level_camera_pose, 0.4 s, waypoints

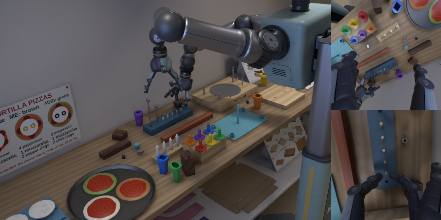R 16 866 1693, -21 97 -11, -65 -5 76, 14, tips 0 -17 144, 23 99 132, 0 15 146, -23 99 132. L -58 638 1406, 0 100 1, -100 0 -10, 126, tips 0 76 145, 23 -74 147, 0 -74 147, -23 -74 147. Base. Camera 949, -4 47 88, 100 8 0
R504716673479597489435495576014t500500500i500500500m500500500r500500500 L485659602500600501400500490126t500500500i500500500m500500500r500500500 B500500500

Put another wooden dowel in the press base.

R504718673479597490435494576024t500495501i500504497m500505500r500504497 L485659602500600501400500491126
